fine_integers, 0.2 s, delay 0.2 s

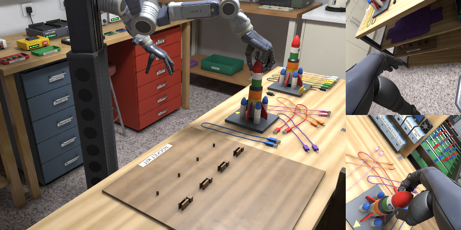R 549 -99 1016, 0 0 -100, 99 -12 0, 28, tips 13 25 124, 23 68 125, 6 68 124, -10 41 57, -22 41 52. L 124 254 856, 0 0 -100, -100 0 0, 96, tips 15 12 123, 21 -106 124, 4 -106 125, -13 -107 122, -28 -104 102. Base. Camera 417 -1309 1428, -13 88 -45, 99 14 -1
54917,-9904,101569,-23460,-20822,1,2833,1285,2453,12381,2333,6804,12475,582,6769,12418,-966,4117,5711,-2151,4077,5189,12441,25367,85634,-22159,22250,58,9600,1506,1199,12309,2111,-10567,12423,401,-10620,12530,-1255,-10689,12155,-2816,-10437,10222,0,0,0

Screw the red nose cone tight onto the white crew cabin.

54953,-9534,101505,-29914,-9373,104,1368,1934,4005,11981,2230,6121,12334,579,6208,12223,-1062,4274,5567,-2132,4119,5151,12433,25394,85638,-22165,22256,46,9600,1502,1198,12309,2112,-10566,12424,401,-10620,12530,-1257,-10690,12154,-2817,-10436,10223,-8,6,-3
